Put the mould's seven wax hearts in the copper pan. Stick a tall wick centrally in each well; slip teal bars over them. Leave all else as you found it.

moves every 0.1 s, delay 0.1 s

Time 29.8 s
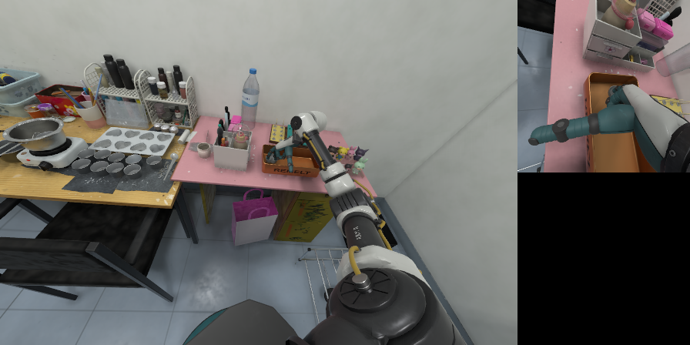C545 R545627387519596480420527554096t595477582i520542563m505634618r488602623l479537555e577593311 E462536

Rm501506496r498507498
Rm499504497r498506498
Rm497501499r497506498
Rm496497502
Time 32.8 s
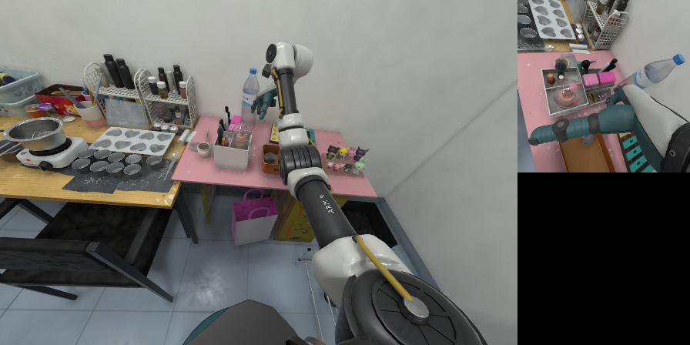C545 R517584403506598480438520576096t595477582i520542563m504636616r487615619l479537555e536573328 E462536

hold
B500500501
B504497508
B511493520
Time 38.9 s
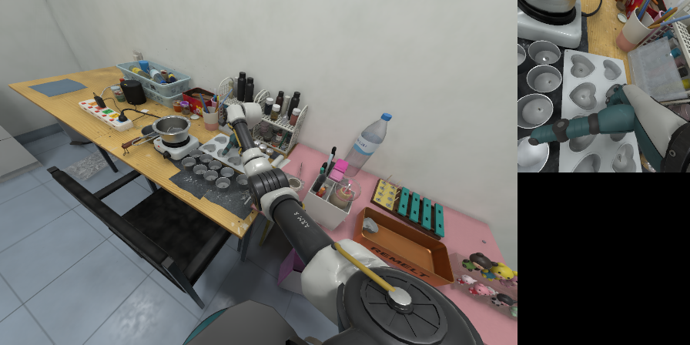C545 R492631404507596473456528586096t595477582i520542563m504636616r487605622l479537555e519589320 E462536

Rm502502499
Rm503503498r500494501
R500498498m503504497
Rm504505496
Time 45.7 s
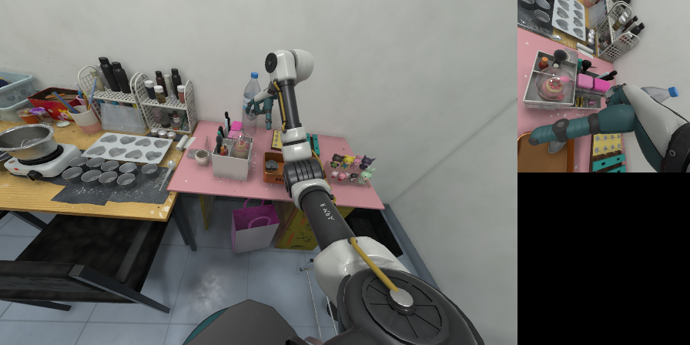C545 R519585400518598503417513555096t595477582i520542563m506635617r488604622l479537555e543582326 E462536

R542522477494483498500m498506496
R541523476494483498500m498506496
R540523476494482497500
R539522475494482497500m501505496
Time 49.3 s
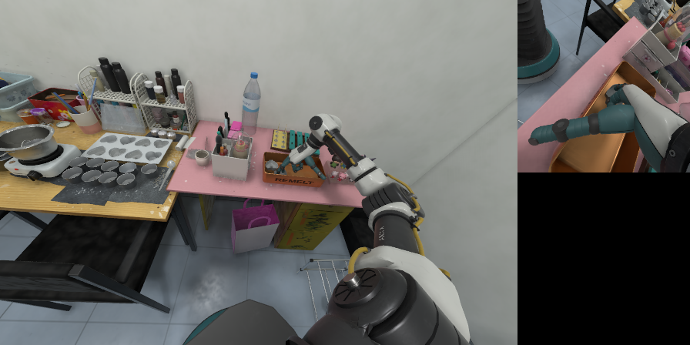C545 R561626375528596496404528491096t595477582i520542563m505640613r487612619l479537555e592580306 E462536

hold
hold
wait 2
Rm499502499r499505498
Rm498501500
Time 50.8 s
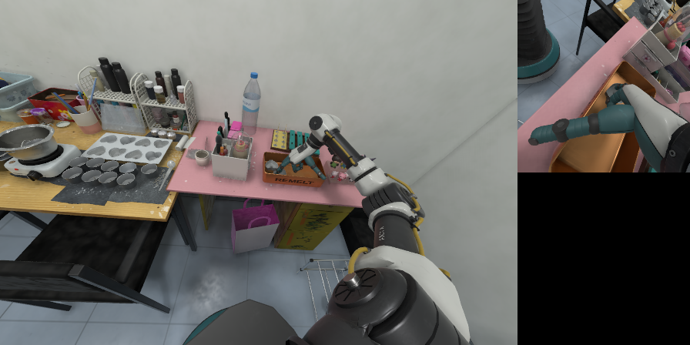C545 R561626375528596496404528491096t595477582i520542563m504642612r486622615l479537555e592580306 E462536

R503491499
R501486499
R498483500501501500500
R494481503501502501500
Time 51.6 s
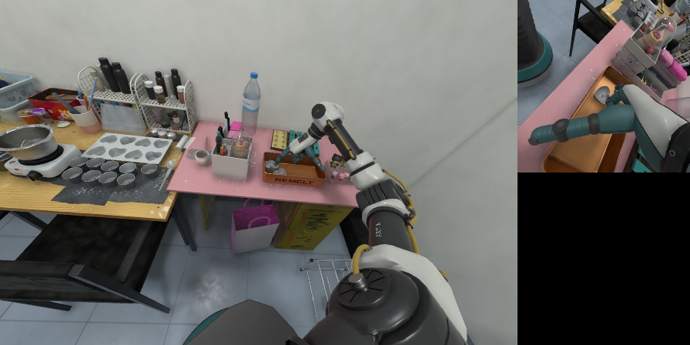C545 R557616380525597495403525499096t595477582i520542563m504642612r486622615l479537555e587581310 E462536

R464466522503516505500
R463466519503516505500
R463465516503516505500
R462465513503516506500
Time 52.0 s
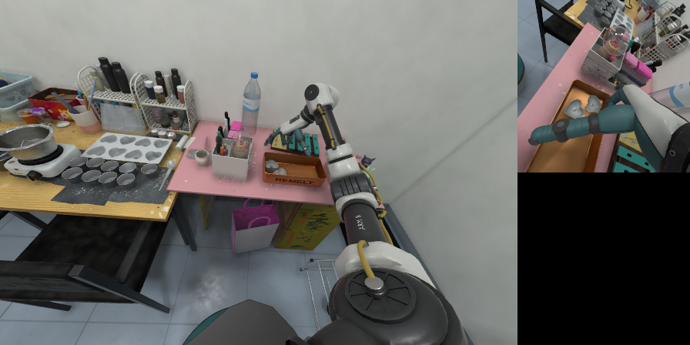C545 R541602390516599494404517523096t595477582i520542563m504642612r486622615l479537555e568583320 E462536

R463467507503515506500
R466470502503513505500
R474475499502509503500
R481482497501506502500
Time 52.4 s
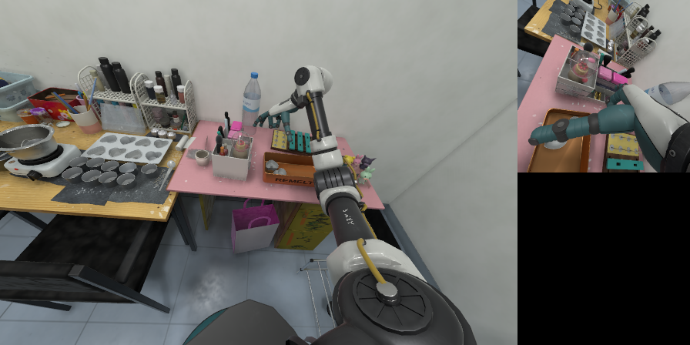C545 R528591393508600494409510541096t595477582i520542563m504642612r486622615l479537555e561583322 E462536

R490490497
hold
hold
hold
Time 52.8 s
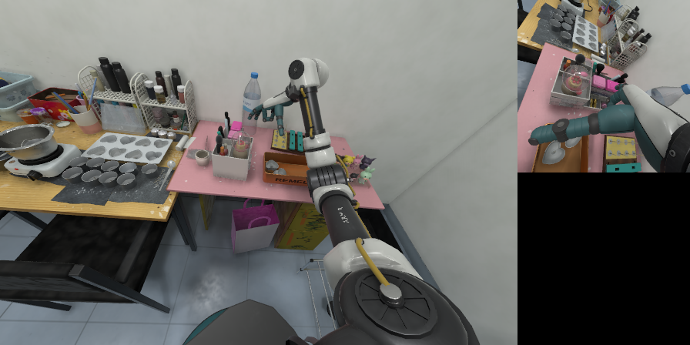C545 R523587392506600495411508545096t595477582i520542563m504642612r486622615l479537555e557583324 E462536

B502502504
B509506516
R499498498500501500500 B519513532
B528520548
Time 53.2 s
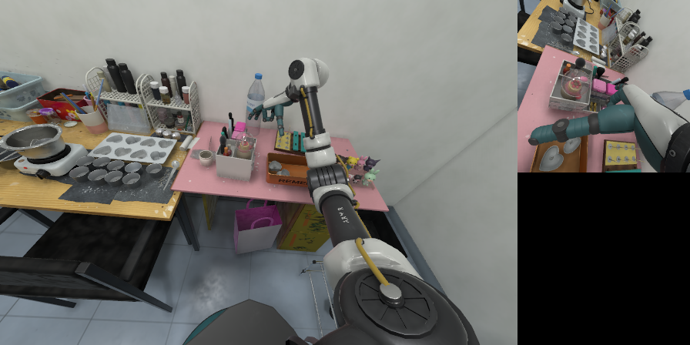C545 R522587393506600495411507545096t595477582i520542563m504642612r486622615l479537555e558583323 E462536

R495499500 B535526560
B539530569
B540531571
B538529568
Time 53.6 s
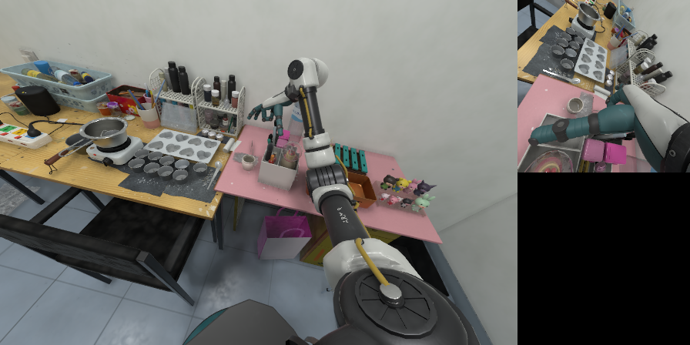C546 R522587392506600494412508546096t595477582i520542563m504642612r486622615l479537555e562583321 E462536

B533525560
B526520547
B517513532
B508506515
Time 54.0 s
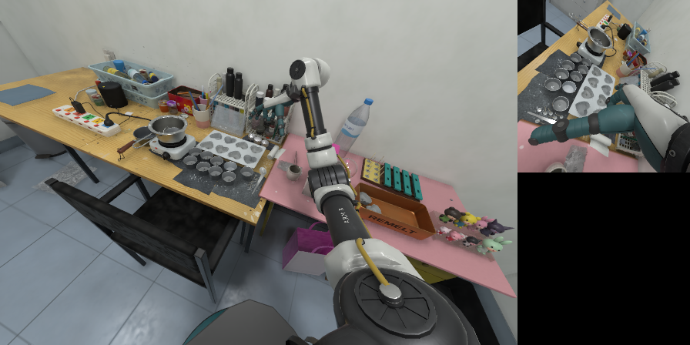C546 R524587392506600494412508546096t595477582i520542563m504642612r486622615l479537555e562583322 E462536

hold
hold
hold
hold
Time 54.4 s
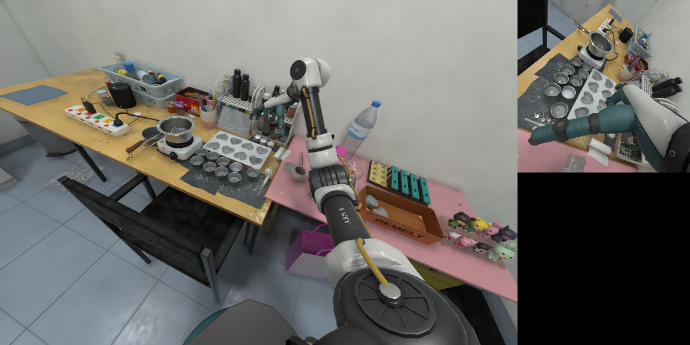C545 R524587392506600495412508546096t595477582i520542563m504642612r486622615l479537555e558583323 E462536

hold
hold
hold
hold
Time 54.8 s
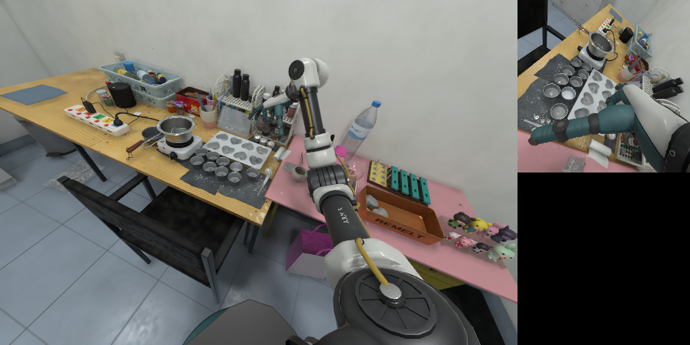C545 R523587392506600495412508546096t595477582i520542563m504642612r486622615l479537555e558583323 E462536

hold
hold
R493502499500502500500
R484507500499504499500
R472515501497508498500
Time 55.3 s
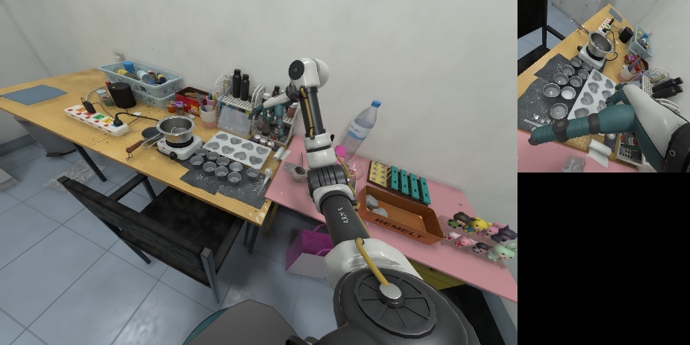C545 R523587392506600494412508547096t595477582i520542563m504642612r486622615l479537555e557583323 E462536

R463520502496510497500
R456525503496512497500
R454526503497513497500
R452527503496514496500
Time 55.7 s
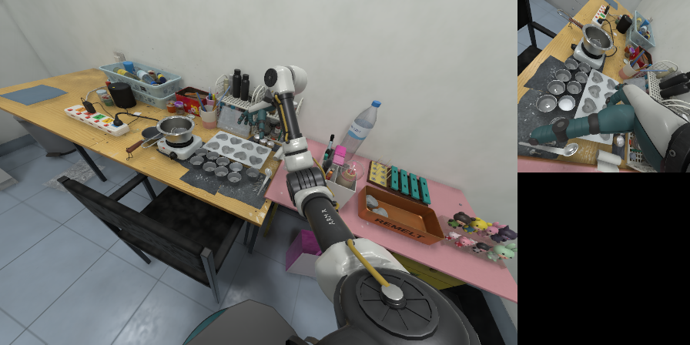C545 R509595394508599488419513557096t595477582i520542563m504642612r486622615l479537555e542588323 E462536

R452527503496514496500
R451527503496513496500
R452528504497512497500
R454526503497511497500
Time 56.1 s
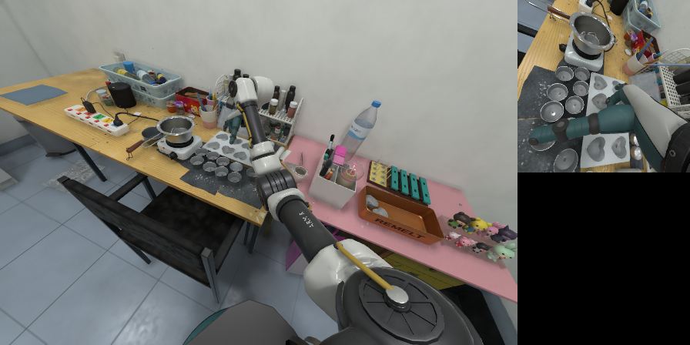C545 R490607395510598480433521571096t595477582i520542563m504642612r486622615l479537555e522590320 E462536

R458526503497511497500
R469522502498508498500
R481518501499505499500
R492510500
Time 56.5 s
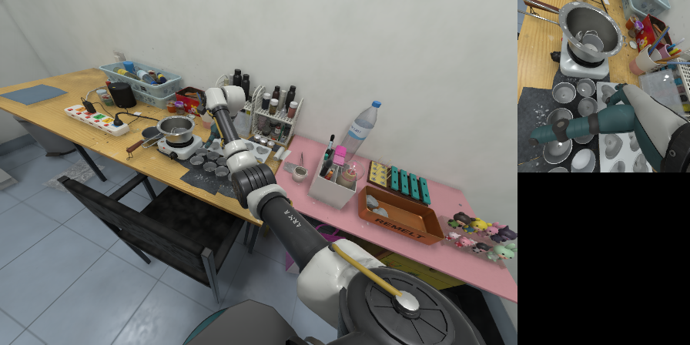C545 R473618397511596474444527578096t595477582i520542563m504642612r486622615l479537555e508584318 E462536

hold
hold
hold
Rm500495504r501494503
hold
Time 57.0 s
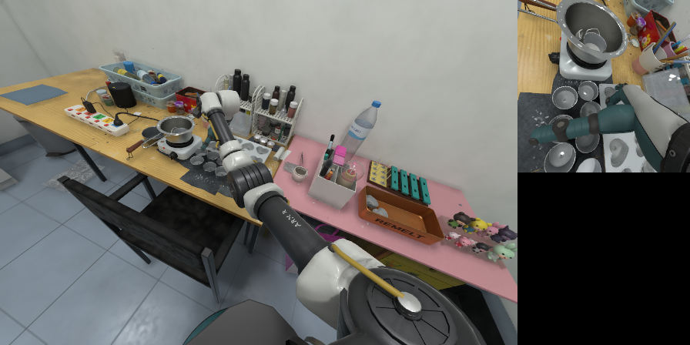C545 R471621397510596474446528579096t595477582i520542563m504642612r486622615l479537555e506583317 E462536

Rr501495503
Rm500498501r500498501
hold
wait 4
R501505497
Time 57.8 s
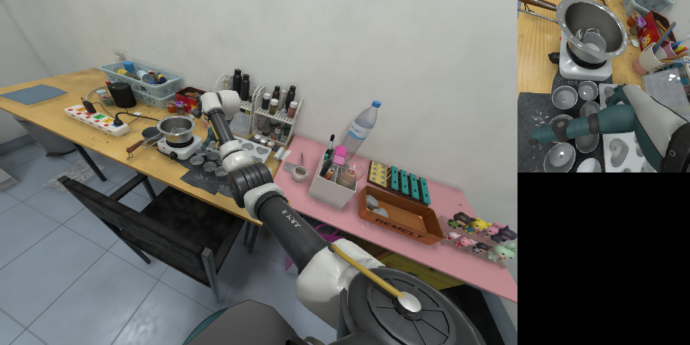C545 R471621397510596474446527579096t595477582i520542563m504637616r487616619l479537555e506583317 E462536

R501512496
R501516496
R500513498
R500512498
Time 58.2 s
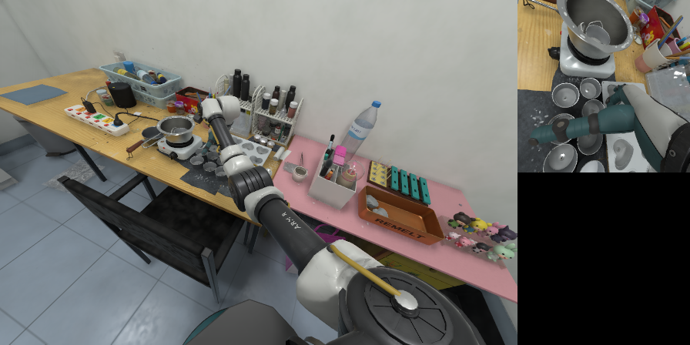C545 R472626397510596474446527579096t595477582i520542563m504637616r487616619l479537555e507586317 E462536

R500510498
R498506500
R497503501
R498499501
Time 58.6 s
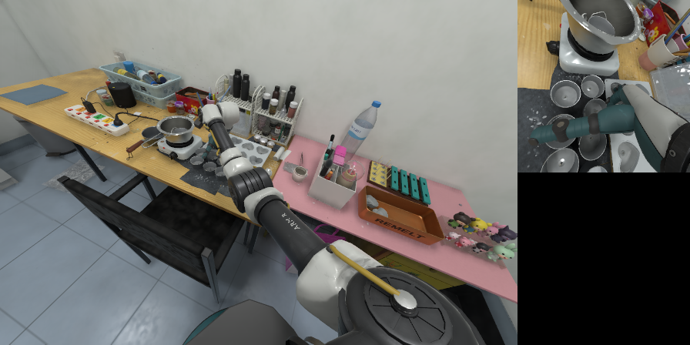C545 R471631397510596473446528579096t595477582i520542563m504637616r487616619l479537555e507586316 E462536

hold
hold
hold
R500498498r501493502
Rr500493502
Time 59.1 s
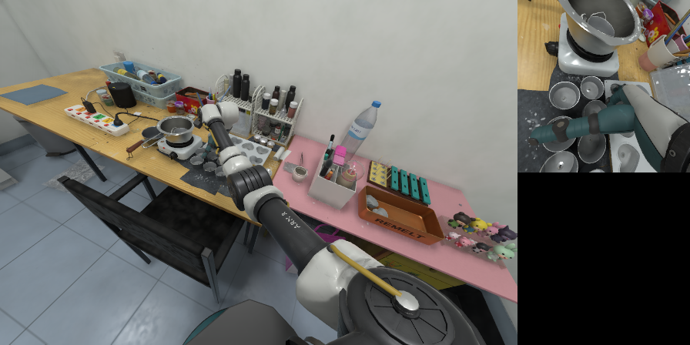C545 R471631398510596474446527579096t595477582i520542563m504636616r487615619l479537555e506585317 E462536

Rr500493502
Rr500493502
Rm500501499r500494502
Rr500493502
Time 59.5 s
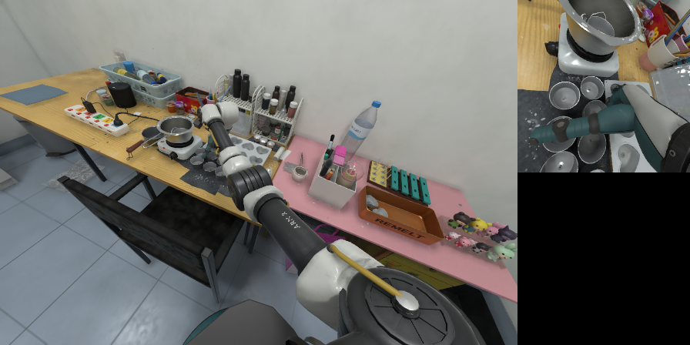C545 R471631398510596474446527579096t595477582i520542563m504636616r487606621l479537555e506585317 E462536

Rm501502498r500493502
hold
Rm502504497
hold
Rm502504498
Rm502503498
hold
R500495498m501504498
R500489498m500504498
R500482499
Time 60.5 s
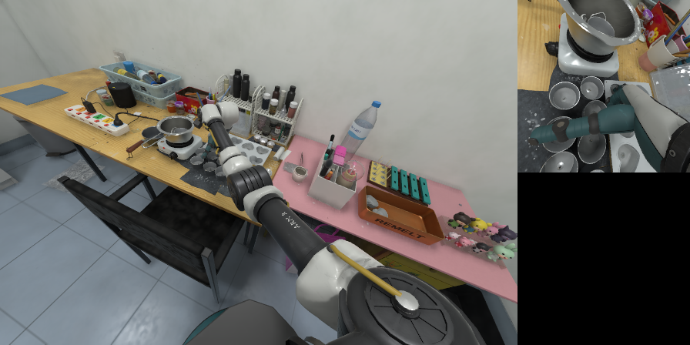C545 R471631397510596474446527579096t595477582i520542563m505635616r487604622l479537555e506585317 E462536

R500478499m500505496
R500481498m500504497
R500490498m501503497
R500496498m503504497
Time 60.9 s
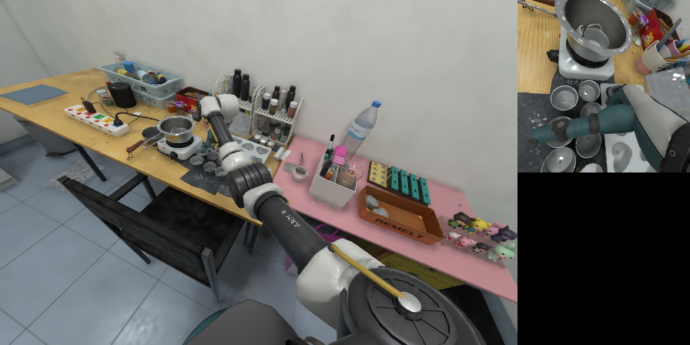C545 R471624398510596474446527579096t595477582i520542563m503636616r488603623l479537555e506583317 E462536

Rm504504497
Rm505505497
hold
hold
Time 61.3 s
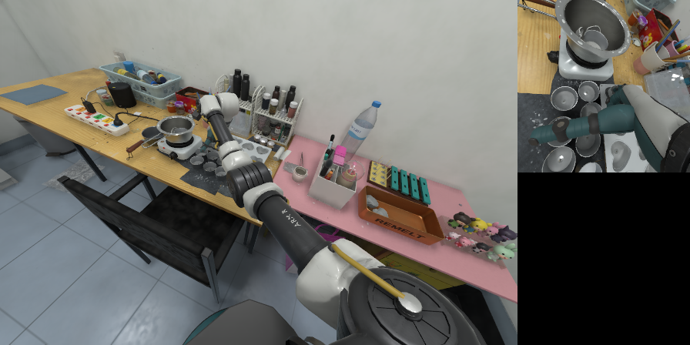C545 R471624398510596474446527579096t595477582i520542563m505635616r488603623l479537555e506582317 E462536

Rm502506496
R502497498m500506496
R508491498m499506496
R517483498501499500500m499505496
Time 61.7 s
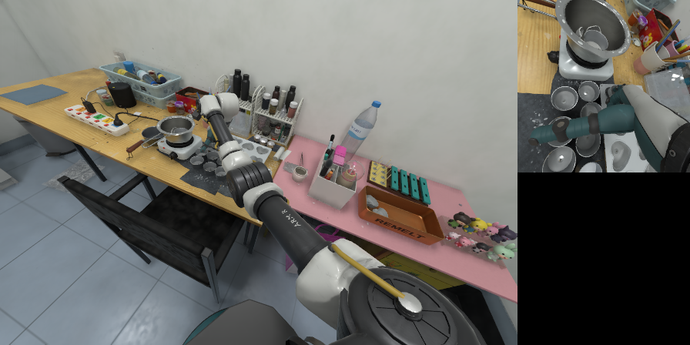C545 R471624398510596474446528579096t595477582i520542563m505636616r488604622l479537555e506583317 E462536

R531475498502498500500m500504497
R543471498503497501500m502503497
R550469499503497501500m503503497
R552469499502497501500m505503497
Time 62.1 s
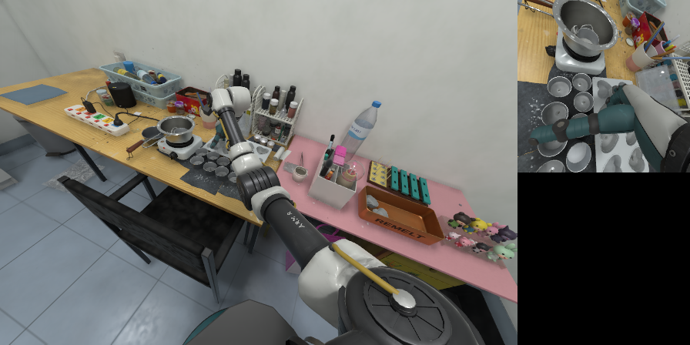C545 R482616398510597476444525579096t595477582i520542563m503636616r488604623l479537555e514588319 E462536

R553469500502498501500m505504498
R552470500502498502500m504502499
R552470500502497501500m502501500
R552470500502497501500m500502499
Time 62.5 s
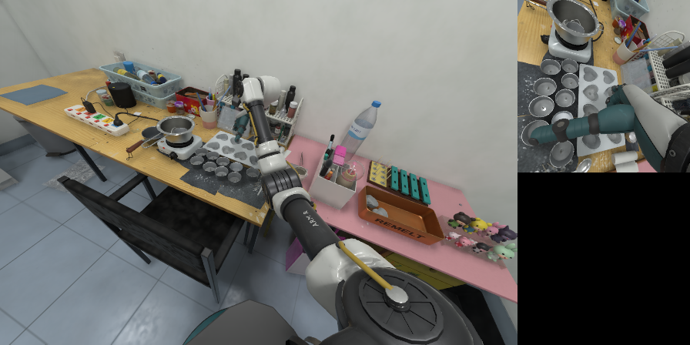C545 R503604398509598480441521578096t595477582i520542563m506635617r488603623l479537555e530589322 E462536

R553470501502498501500m499503498
R553470501502498501500m497505497
R553470502502498501500m497506496
R550471502502498501500
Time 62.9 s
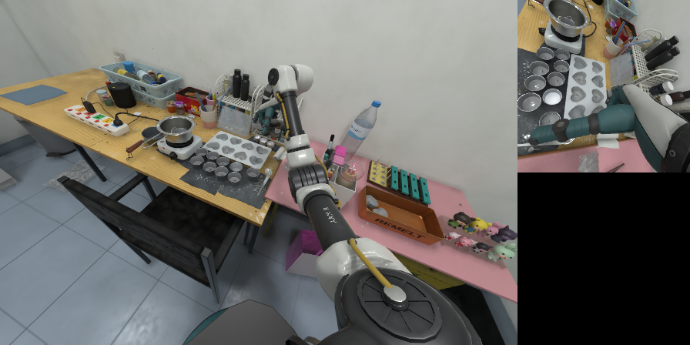C545 R524593399509598483437518576096t595477582i520542563m504635617r488602623l479537555e547584325 E462536

R542475502502499501500m501506496
R531481501m505506496
R517488500501499500500m505505496
Rm505504497
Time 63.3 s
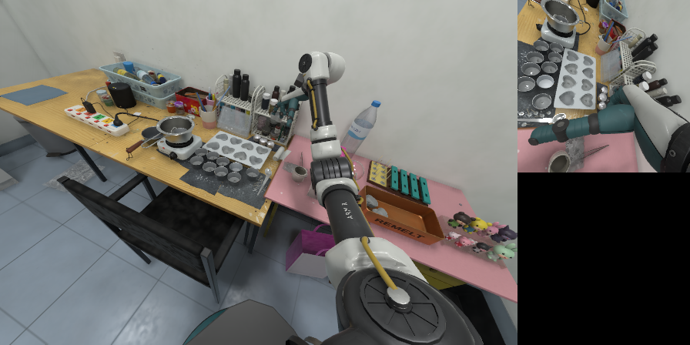C545 R541583400507599486436515575096t595477582i520542563m502636616r488603623l479537555e558577325 E462536

Rm505504497
hold
hold
Rm502505496
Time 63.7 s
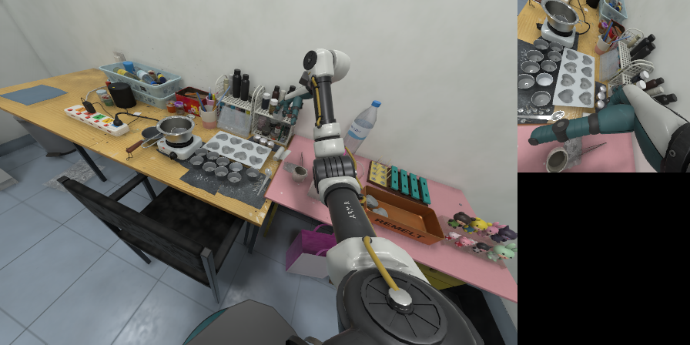C545 R542582401508599486435515575096t595477582i520542563m505636616r488604623l479537555e559576325 E462536

Rm501506496 B500500499
Rm499505496 B495501491
Rm499505497 B487504476
R502497496m499505497 B478508459
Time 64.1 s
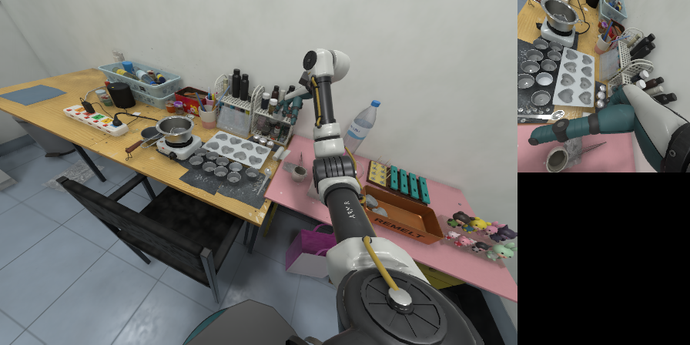C546 R542583400508599486435516575096t595477582i520542563m504636616r488604623l479537555e559576325 E462536

Rm500504498 B472510445
Rm502503498 B466512436
Rm504503497 B463513430
Rm505502497 B464513431
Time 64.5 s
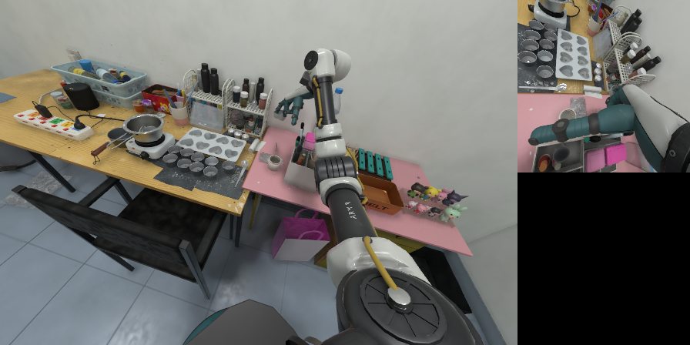C546 R543582400508599486435515575096t595477582i520542563m502637616r488604623l479537555e560576325 E462536

Rm505503497 B468512436
B473510446
Rm502502499 B480507460
Rm500501500 B488504476
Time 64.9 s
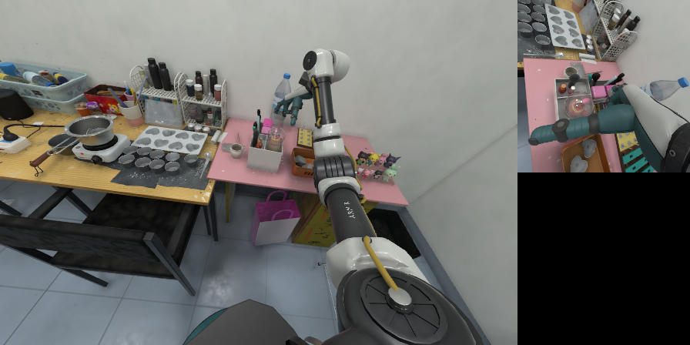C545 R542582401507599487435515575096t595477582i520542563m506635616r488603623l479537555e558576326 E462536

Rm499500501
Rm498500500
Rm497502499
Rm498504498
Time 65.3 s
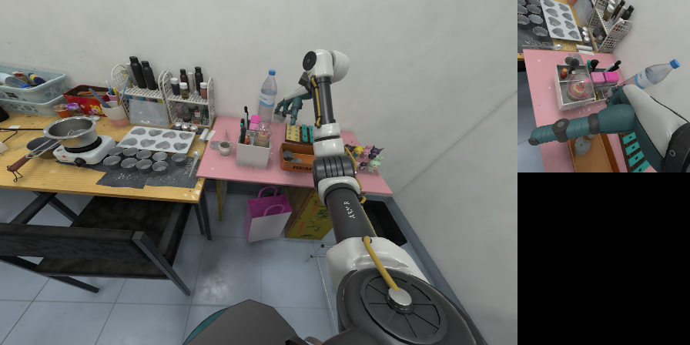C545 R542583401508599486435515575096t595477582i520542563m504633618r487601623l479537555e559576326 E462536

Rm500505497r500498500
Rm503506496
Rm505506496
Rm505506496
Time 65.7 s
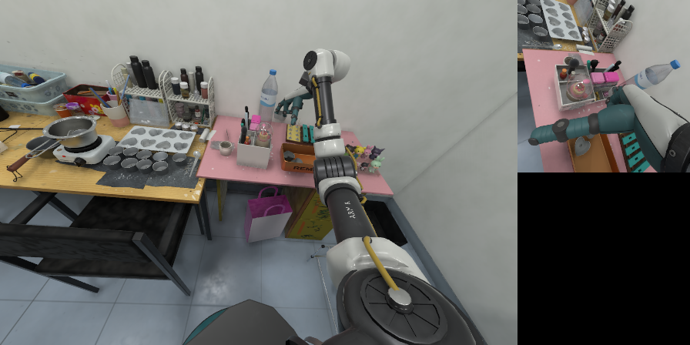C545 R542582401508599487435515575096t595477582i520542563m502635617r488602623l479537555e559576325 E462536

Rm505506496
hold
Rm503505496
Rm502505496
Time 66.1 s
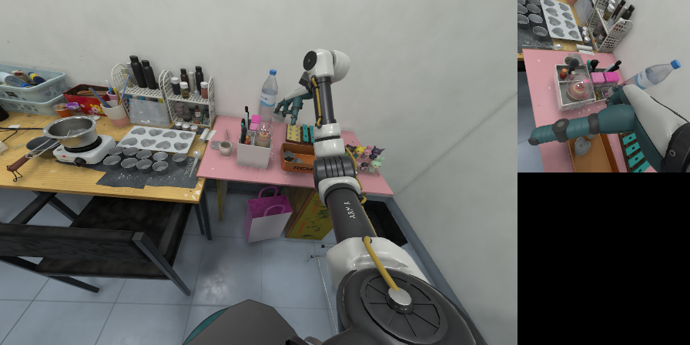C546 R542583401508599486435515575096t595477582i520542563m505636616r488604622l479537555e559576325 E462536

Rm500504496
Rm499505497
R504500498500499500500m499504497
R512504497499498499500m499503498
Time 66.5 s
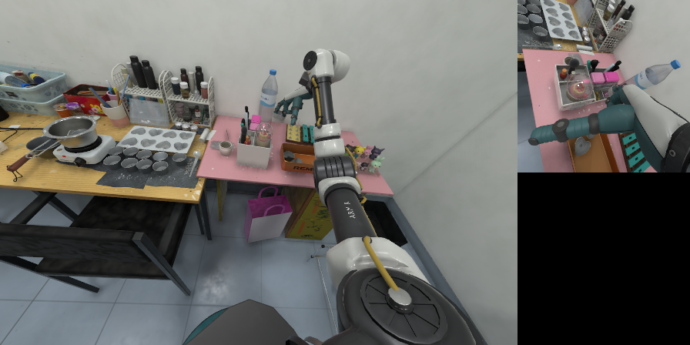C545 R542583401508599486435515575096t595477582i520542563m504636615r488604622l479537555e559576325 E462536

R524511495498496499500m501503498
R536517494497494498500m502502499
R544521494496493498500m504501500
R548524495496492497500m505501499
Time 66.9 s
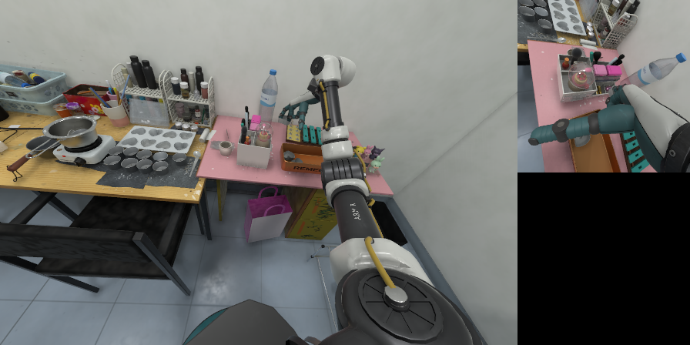C545 R551587400510598484432518571096t595477582i520542563m503636616r488603622l479537555e566576324 E462536

R549525494496492497500m504503499
R548525492497492498500m503504497
R547524489497493498500m501506496
R547524486498493498500m499505496
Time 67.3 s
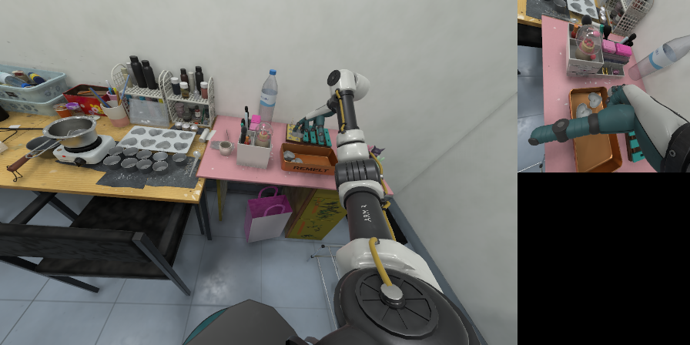C546 R571598398515597480425524561096t595477582i520542563m506634618r488602622l479537555e573573321 E462536

R540521486499495498500m498506496
R529517488500496499500m498506496
R516511492m499506496
R505505495m501505496
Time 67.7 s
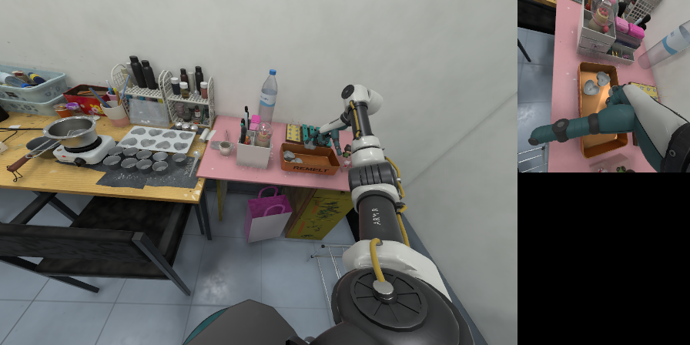C545 R587607394519596479421527555096t595477582i520542563m502636616r488603622l479537555e581572317 E462536

Rm504505496
Rm505504497
hold
Rm505504497
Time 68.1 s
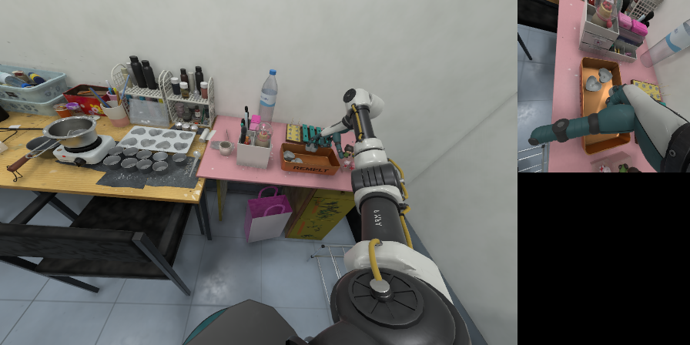C545 R589609393519596479420527554096t595477582i520542563m503636616r488603622l479537555e582573317 E462536

Rm504504498
R499498496m503503498
R499498495m502504498
Rm500505497
